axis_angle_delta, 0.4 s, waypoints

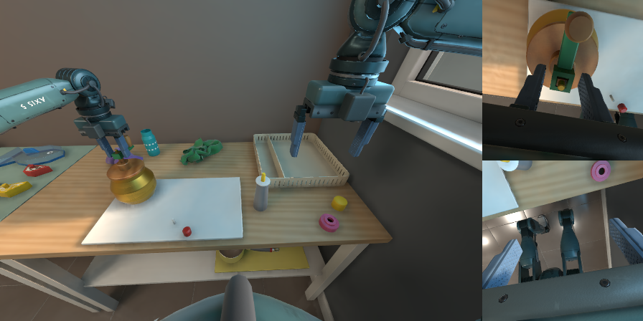R 381 -169 318, 0 0 -100, 0 -100 0, 110. L 549 389 199, 0 1 -100, -3 -100 -1, 42. Base. Camera 116 -1 491, 80 -1 -60, -1 -100 0

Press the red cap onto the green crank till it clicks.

right position: 0.0 0.0 0.0
left position: -0.1 -0.2 1.7; rotation: -0.75 0.66 -0.08 0.1
base: 0.0 0.0 0.0
